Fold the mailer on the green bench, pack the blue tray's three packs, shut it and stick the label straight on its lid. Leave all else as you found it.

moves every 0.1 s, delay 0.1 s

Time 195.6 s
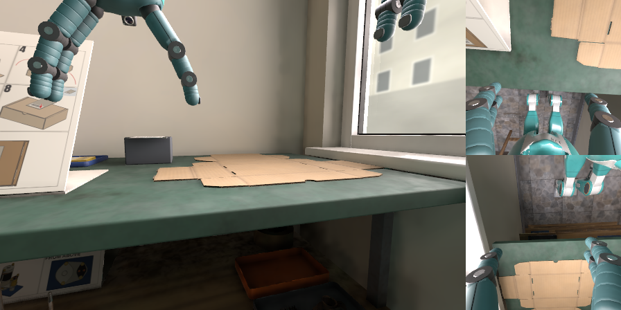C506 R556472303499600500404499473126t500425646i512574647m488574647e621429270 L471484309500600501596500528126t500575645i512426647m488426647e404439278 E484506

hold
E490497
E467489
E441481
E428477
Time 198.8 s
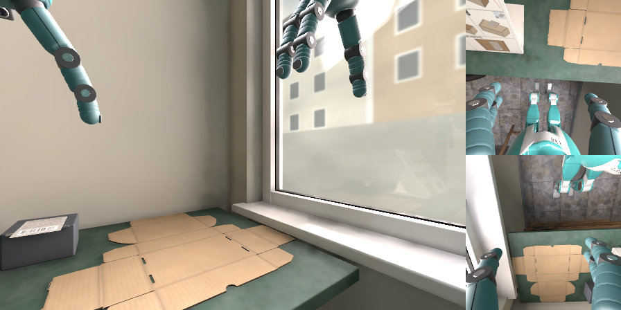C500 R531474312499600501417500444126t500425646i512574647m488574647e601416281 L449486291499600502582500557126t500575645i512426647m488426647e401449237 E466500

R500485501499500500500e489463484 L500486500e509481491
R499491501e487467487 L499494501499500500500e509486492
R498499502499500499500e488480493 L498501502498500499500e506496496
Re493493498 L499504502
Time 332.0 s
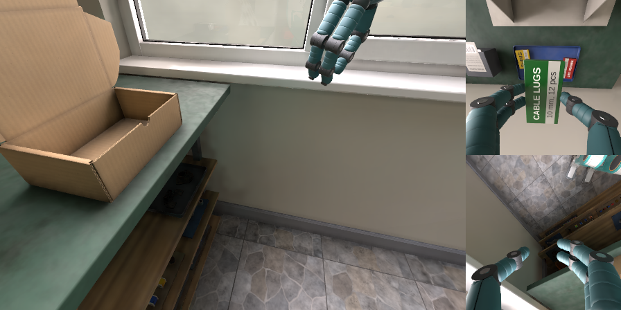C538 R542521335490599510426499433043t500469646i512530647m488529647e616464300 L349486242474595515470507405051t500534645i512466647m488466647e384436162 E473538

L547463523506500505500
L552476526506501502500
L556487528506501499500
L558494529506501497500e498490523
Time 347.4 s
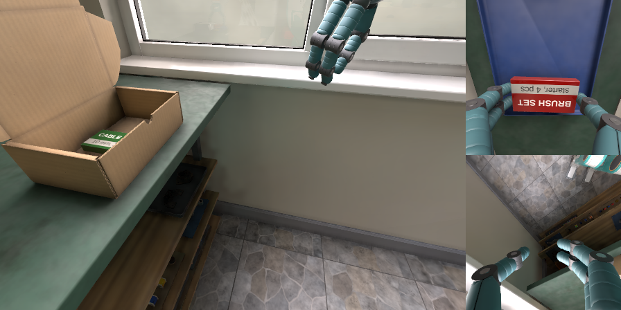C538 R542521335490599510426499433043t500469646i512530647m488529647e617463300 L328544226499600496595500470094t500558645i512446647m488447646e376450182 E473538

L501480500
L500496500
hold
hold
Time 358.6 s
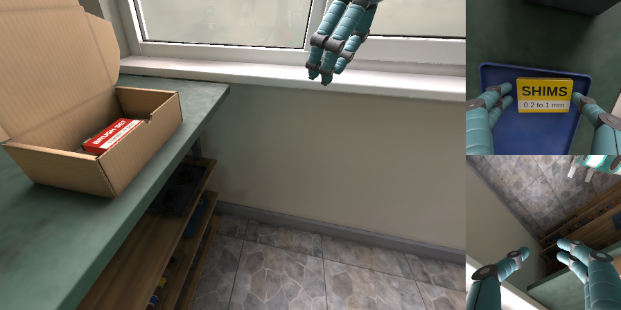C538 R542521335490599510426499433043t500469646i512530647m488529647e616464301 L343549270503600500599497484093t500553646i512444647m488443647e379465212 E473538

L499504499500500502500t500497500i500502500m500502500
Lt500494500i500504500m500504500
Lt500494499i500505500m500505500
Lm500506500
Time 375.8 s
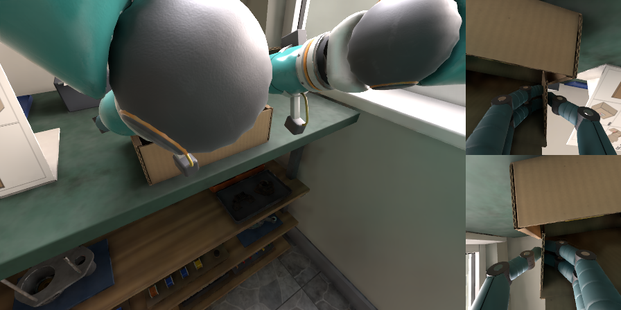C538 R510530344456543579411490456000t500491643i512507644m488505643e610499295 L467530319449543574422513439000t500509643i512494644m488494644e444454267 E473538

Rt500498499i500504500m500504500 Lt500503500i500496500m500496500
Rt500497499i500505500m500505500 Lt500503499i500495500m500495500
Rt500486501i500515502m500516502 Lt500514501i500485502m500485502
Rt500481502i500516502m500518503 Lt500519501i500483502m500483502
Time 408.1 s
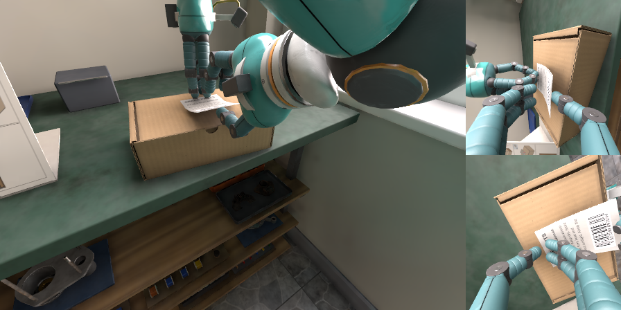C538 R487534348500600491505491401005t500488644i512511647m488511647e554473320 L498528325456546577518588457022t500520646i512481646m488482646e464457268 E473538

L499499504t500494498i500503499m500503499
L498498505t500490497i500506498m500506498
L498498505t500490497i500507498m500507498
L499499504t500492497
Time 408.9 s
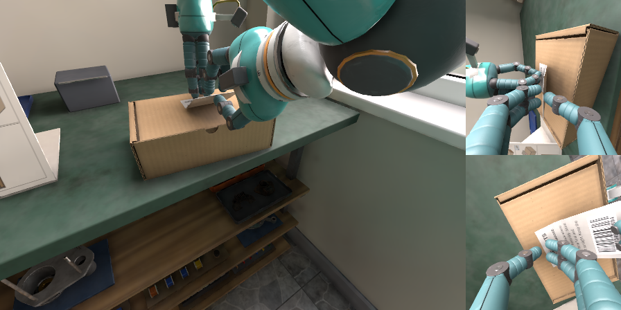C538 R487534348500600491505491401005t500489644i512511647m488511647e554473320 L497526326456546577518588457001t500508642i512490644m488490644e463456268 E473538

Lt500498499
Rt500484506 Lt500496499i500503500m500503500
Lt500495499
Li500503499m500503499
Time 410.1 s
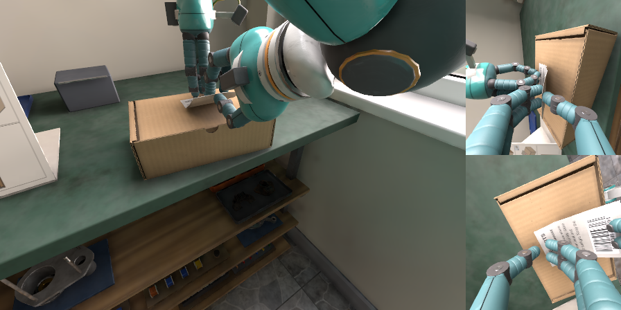C538 R488532348501600490505490401012t500482648i512511647m488511647e554472320 L497526326456547577518588457000t500506643i512492645m488493645e464456268 E473538

R529493510499492503500t500503499 L500498501499500499500t500494498m500505499
R536502511498493504500t500511497 L498495503494501497500e492489499
R534508512498496504500t500511496 L496491508489501495500i500505498
R520512508t500508497 L494489512486501494500t500493497i500506498m500506498
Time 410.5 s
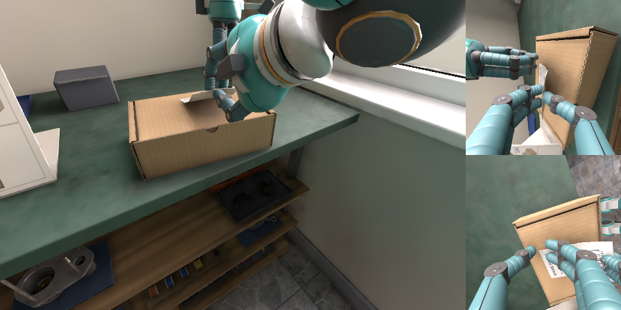C538 R500530352496599489514489402012t500482648i512511647m488511647e564472321 L497524327458552575520586452000t500506644i512492645m488493645e462454268 E473538

R507515503499500501500 L494490512485501494500
R500510500 L494487511486500494500
L495486509488500495500
L495485509490500496500
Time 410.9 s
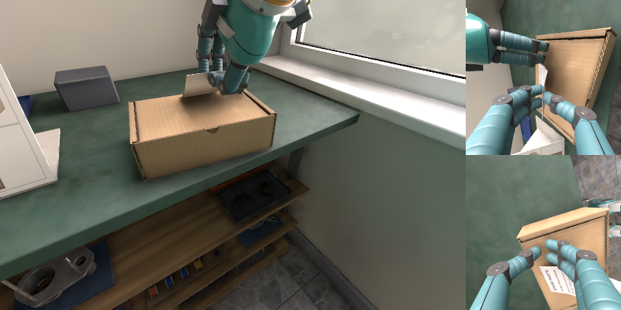C538 R503534353495599488515489402006t500488645i512511647m488511647e569473320 L494519332464569562526572436000t500506644i512493645m488493645e454448267 E473538

Rt500499501 L495484509491500497500
L496483509
L497482509e499489499
L498479506504500501500e501485498
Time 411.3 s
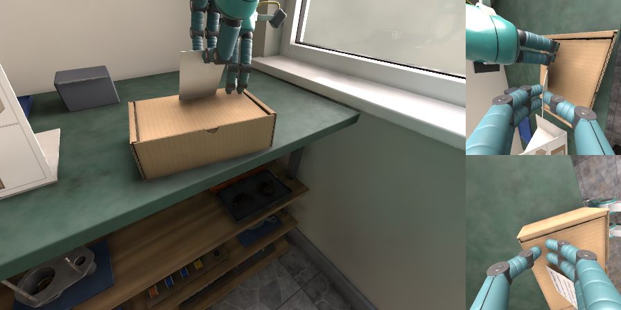C538 R503534353495599488515489402005t500488645i512511647m488511647e569473320 L493512335466576555529564429000t500506644i512493646m488493645e451445266 E473538

L499478502508500503500
L499484501507500503500
Rt500498501
hold
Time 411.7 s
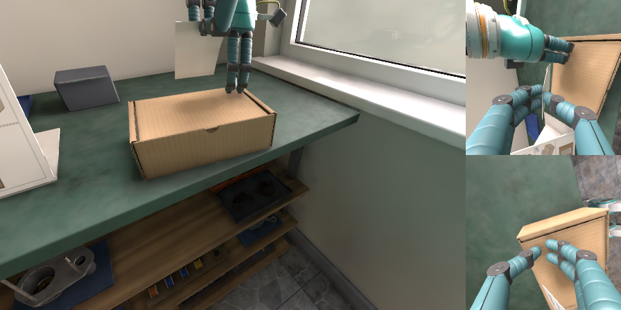C538 R503533353495599488515489402006t500488645i512511647m488511647e569473320 L492504337464570561527571434000t500506644i512493646m488493645e451439265 E473538

hold
Rt500498502 L500500500
R500503499t500497502 L500502500501500500500
R502494499 L501511500508502503500
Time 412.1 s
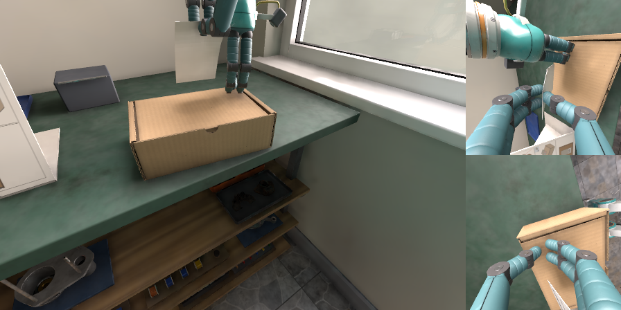C538 R503533353495599488515489402005t500488645i512511647m488511647e569473320 L492504336464570561527571434000t500506644i512493646m488493645e451439265 E473538

R503485500499499499500 L503522499515504506500
R502481501500496498500t500499500 L503524498517504507500
R501484500501493497500t500501499 L502521498515503505500
R500488500502491496500t500502499 L501517498510502503500e510512502
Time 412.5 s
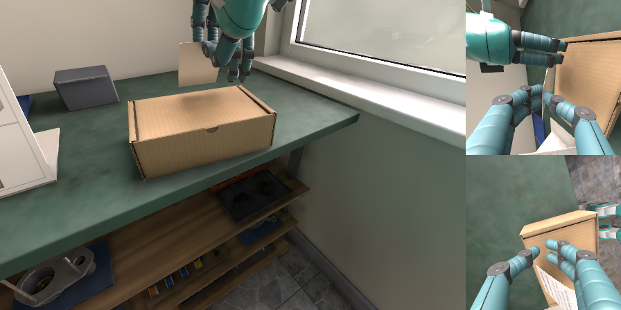C538 R504527353497599488518489402008t500486647i512511647m488511647e569471320 L493511336462553576518584449000t500506644i512493646m488493645e454443266 E473538

R499489500502491495500 L501514497505500502500e508508501
R499493500 L503515492502500501500e507509501
R498498499 L505519487e505512502
R489500495500500500500e492497501 L506521486e506513501
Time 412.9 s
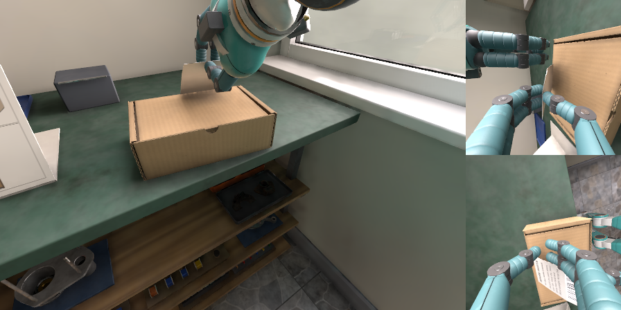C538 R504523353503599490527490404006t500487646i512511647m488511647e566468321 L494518334462547580515588455000t500506644i512493646m488493645e457448267 E473538

R478500491 L505522488e506514501
R472499489 L503519491e506512500
R473504488 L502518493
R475509490 L501511496
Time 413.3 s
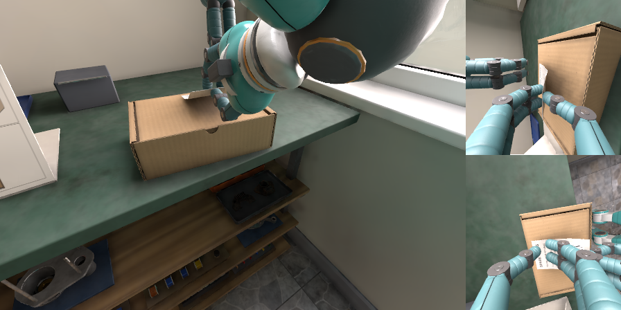C538 R495523350503599490528490404006t500488646i512511647m488511647e560467321 L496527329462547580515588455000t500506644i512493646m488493645e460454267 E473538

R478513491 L501504499
R487510494
hold
R500501500
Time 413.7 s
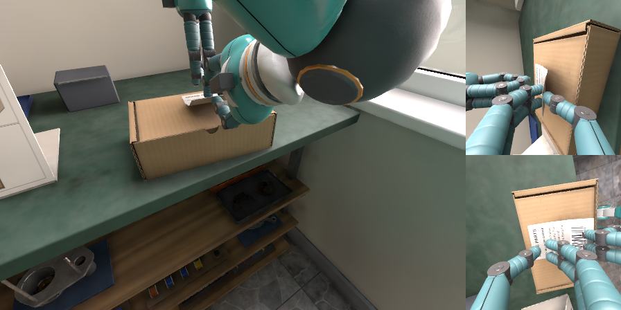C538 R488527347503599490527490404006t500488646i512511647m488511647e553469320 L496528329462547580515588455000t500506644i512493646m488493645e461456267 E473538

hold
hold
hold
L500500499
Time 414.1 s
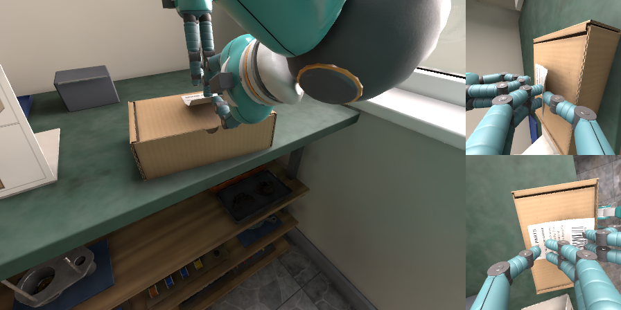C538 R488527347503599490527490404006t500488646i512511647m488511647e553469320 L496528329462547580515588455000t500506644i512493646m488493645e461456267 E473538

L501500498
hold
hold
hold
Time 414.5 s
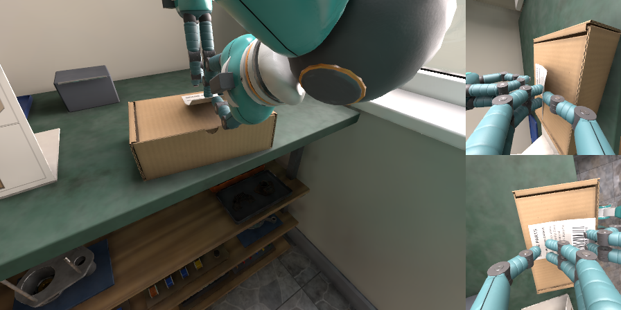C538 R488527347503599490527490404006t500488646i512511647m488511647e553469320 L496528328462547580515588455000t500506644i512493645m488493645e461456267 E473538

R501510500
R502519500
R501521499
R500516500
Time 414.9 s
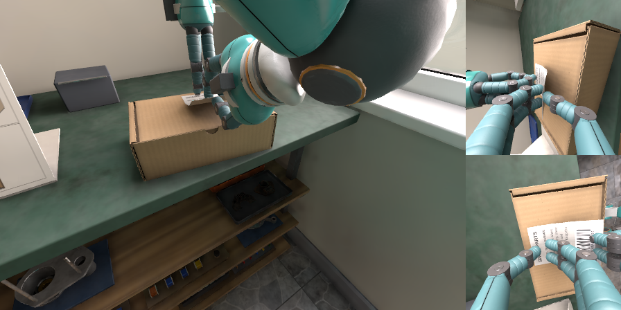C538 R488532346503599490527489404006t500488646i512511647m488511647e553471320 L496529328462547580515588455000t500506644i512493645m488493645e461456267 E473538

R500512500
R501513499 Lt500495498i500505498m500504499
R501513498t500496502 L499499501498500499500t500498499i500502499m500501499
Rt500494503 L499496503496500498500t500501500i500499500m500499500
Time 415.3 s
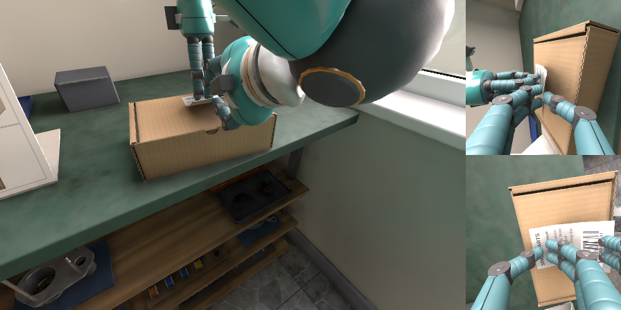C538 R488534347502600491527491404002t500492643i512511647m488512647e553473320 L496529328462547579515588455000t500507644i512493646m488493646e461456268 E473538

L499495504493500497500t500502500i500498500m500498500
Rt500493503 L499496505490500497500t500504500i500496500m500497500
Rt500492504 L499498504488500496500t500505500i500495500m500495500
Rt500491504 L499500503487500496500t500510501i500492501m500492501
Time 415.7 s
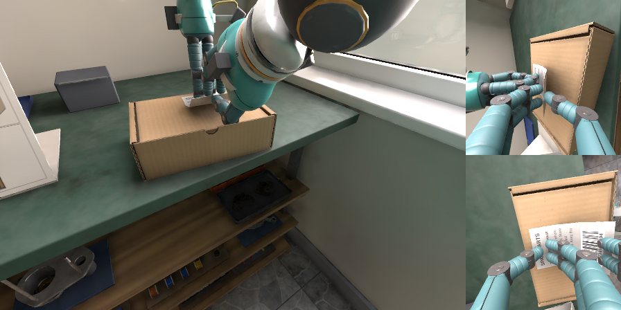C538 R488534347502600491527491404003t500491643i512511646m488511647e553473320 L496528330464558573519581445002t500509644i512490646m488491646e457454268 E473538

Rt500491505 L499501502487500496500t500511501m500493501
Rt500490505 L500501501487500495500t500510501i500495501m500495501e492495500
Rt500489505 L500501500488500495500t500507501m500497500
Rt500488506 L500501499489500496500m500498500
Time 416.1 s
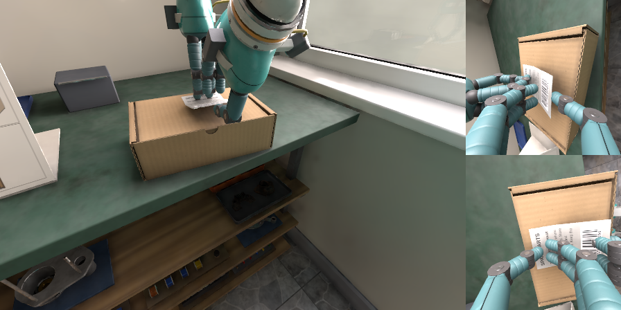C538 R488534347502600491527491404003t500491643i512511646m488511647e553473320 L496528329469573561524568431020t500521645i512483646m488484646e453452268 E473538

Rt500487506 L501500498493500498500
hold
Rt500485506 Lt500501500
Lt500499500
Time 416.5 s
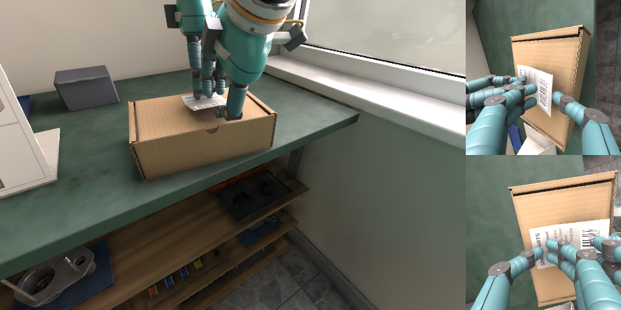C538 R488534347502600491527491404003t500491644i512511647m488511647e553473320 L496529329471579554526561425023t500523646i512483647m488482646e451452268 E473538

Rt500484506 L499500501t500497500
Rt500484506 Lt500497500
Rt500483506 L498501503
L498500503
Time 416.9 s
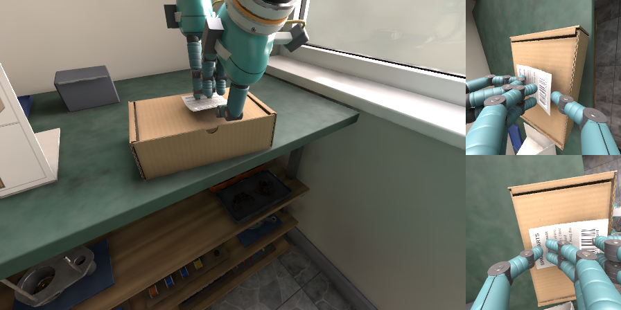C538 R488534347502600492527491404003t500491644i512511647m488511647e553473320 L496529328471579554526561425021t500520646i512483647m488482646e451452268 E473538

Rt500482507 L498500503t500499500
Rt500481507
hold
Rt500481506
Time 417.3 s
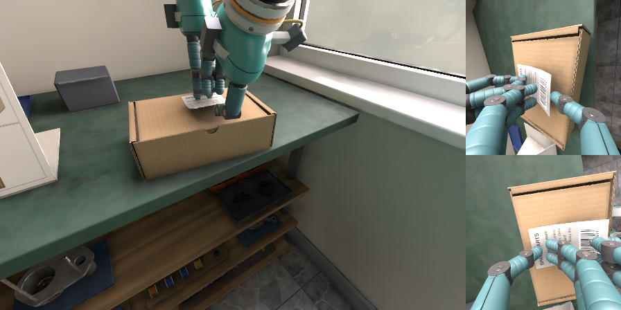C538 R488534347502600492527491404004t500490645i512511647m488511647e553473320 L496528329471579554526561425019t500519646i512483647m488482646e451452268 E473538

Rt500481506 L500501501499500500500
L500501499496500499500
L501501497494501498500
L501500496495500498500
L501501496496500499500
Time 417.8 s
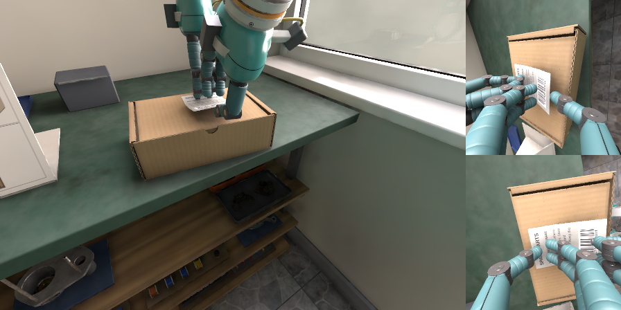C538 R488534347502600492527491404004t500490645i512511647m488511647e553473320 L496529328472581551526557422019t500519646i512483647m488482646e450452268 E473538

hold
Rt500481505 L500501501
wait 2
Rt500481506
hold
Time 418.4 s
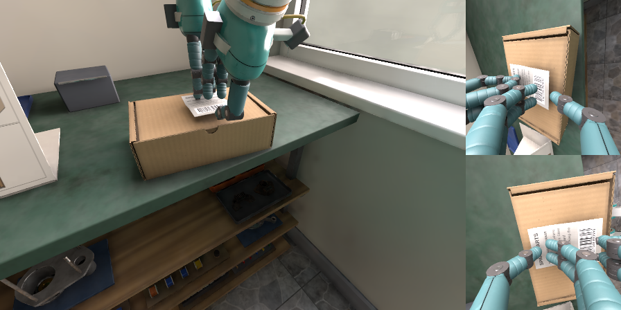C538 R488534347502600491527491404005t500489644i512511647m488511647e553473320 L497529326473583548527555421019t500519646i512483647m488482646e450452268 E473538

L500501501
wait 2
R501499497t500482506 L487485491t500502500i500497500m500497500
R503488493 L474470480499501499500t500511500i500489500m500489500e466470491
R507490483 L461465481500505499500t500513500i500487500m500487500e453465485
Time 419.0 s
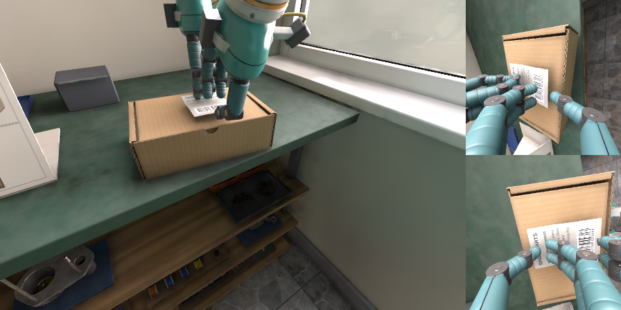C538 R488533346503600491527490404009t500485646i512511647m488511647e553473320 L495527324473583548526554420020t500519646i512482647m488482646e448450267 E473538

R510499472t500505499 L455470485500509500500e448471479
R510516478t500513496 L451475488499510500500e445478475
R504521492t500514496 L450476493499510500500e447482471
R500518499t500509497 L448481498499510500500e450487468
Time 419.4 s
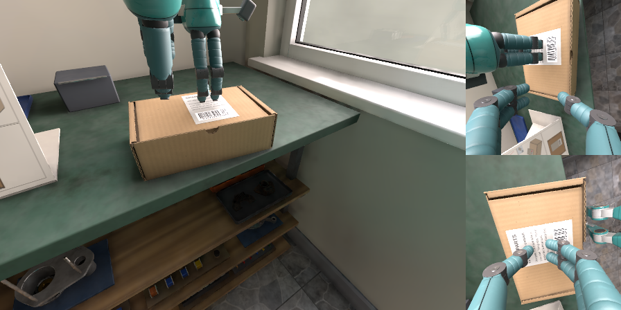C538 R492532338503600491527491404016t500478649i512511647m488511647e560473320 L477513318479583551518555418045t500532646i512470647m488470646e426437259 E473538

R500511497t500505499 L451483503499510500500e457490468
R501499494t500504499 L469490503499506500500
R503488491
R508488482t500502500e512492501
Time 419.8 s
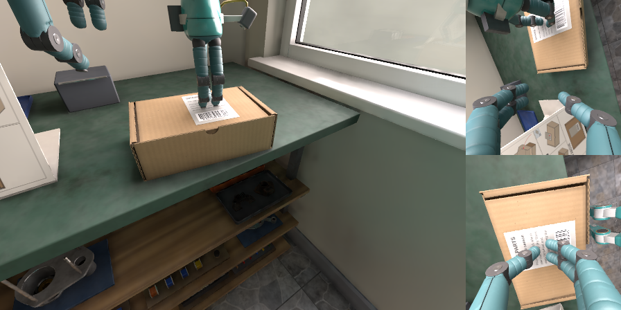C538 R492534337503600491527491404007t500487645i512511647m488511647e561474320 L459505318486584553507554416046t500532646i512469647m488469646e409433246 E473538

R512499472t500500501
R509516478499500500500 L500501500500500500500
R502524492t500499500 L499502500
R499518499
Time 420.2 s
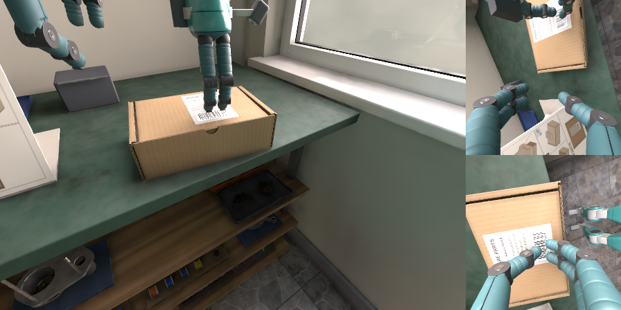C538 R495533329503600491527491404006t500488646i512511647m488511647e566473320 L459505318485584553507554416046t500532646i512469647m488469646e409433246 E473538

hold
Rt500495503
Rt500495503
R500508498t500494503
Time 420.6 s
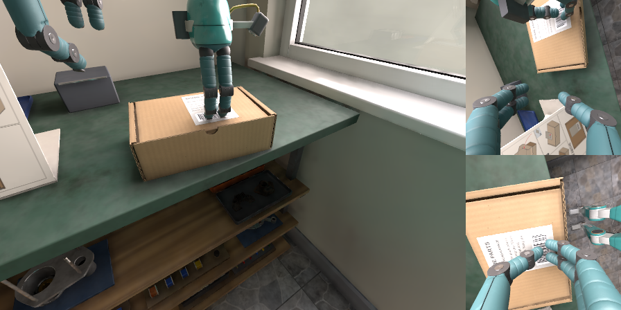C538 R495535329502600492527491404003t500491643i512511646m488511647e566474320 L459505318485584553507554416046t500532646i512469647m488469646e408433246 E473538

R500492498t500493504
R502475499t500487504i500505500m500505500
R509461506t500482501i500513500m500513500
R519459512t500482499i500519500m500519500
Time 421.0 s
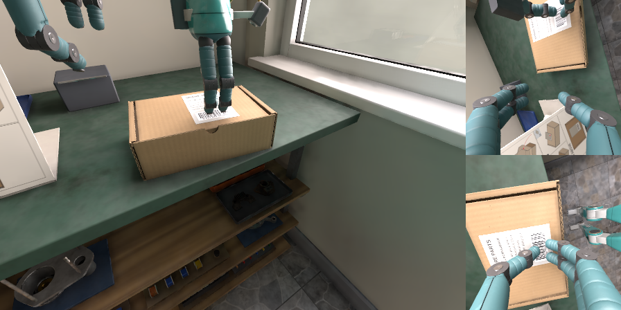C538 R496530329503600491527490404010t500484647i512512647m488512647e567472320 L459505318485584553507554416046t500532646i512469647m488469646e409433246 E473538

R526463518t500488499
R529468522t500495499
R530472525
R528477526
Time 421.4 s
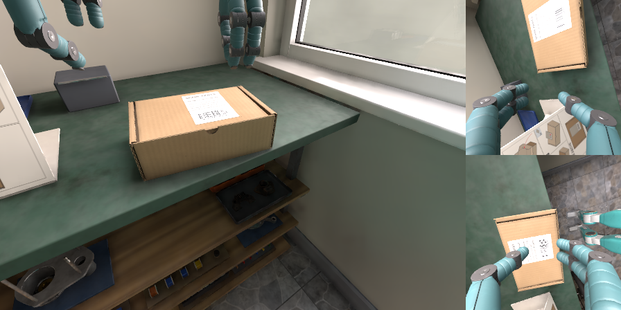C538 R505514336503600491527490404044t500468646i512529647m488529647e574464320 L459505318485584553507554416046t500532646i512469647m488469646e408433246 E473538

R517487517
R506496506
hold
hold
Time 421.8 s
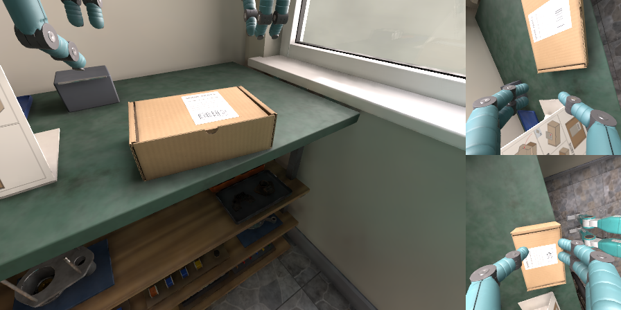C538 R513507343503599490528490404045t500468646i512531647m488531647e579460319 L459505318485584553507554416046t500532646i512469647m488469646e409433246 E473538

hold
hold
hold
R499502500
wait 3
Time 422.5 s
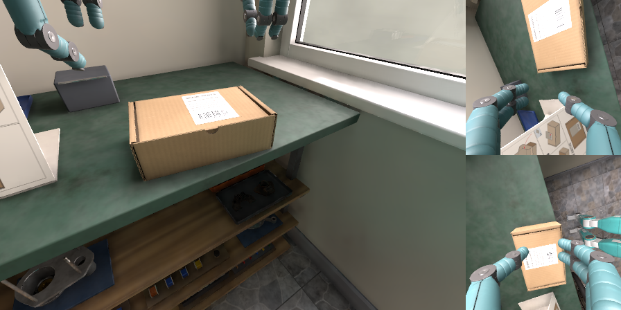C538 R513507343503599490528490404045t500468646i512531647m488531647e579460319 L459505318485584553507554416046t500532646i512469647m488469646e409433246 E473538

hold
hold
hold
hold
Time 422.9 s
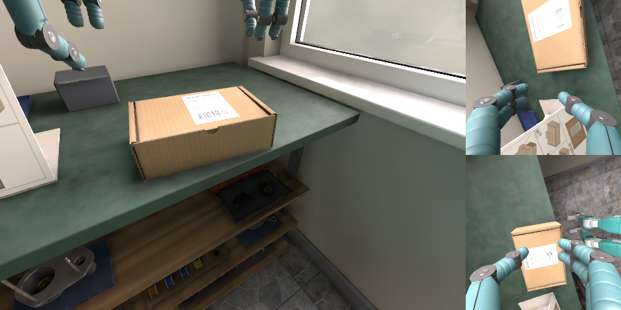C538 R513507343503599490528490404045t500468646i512531647m488531647e579460319 L459505318485584553507554416046t500532646i512469647m488469646e409433246 E473538

hold
hold
hold
hold
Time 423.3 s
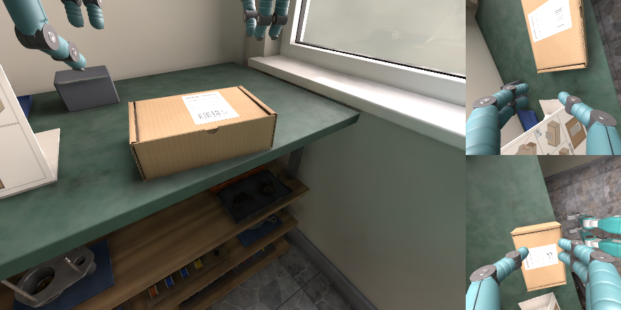C538 R513507343503599490528490404045t500468646i512531647m488531647e579460319 L459505318485584553507554416046t500532646i512469647m488469646e409433246 E473538

done
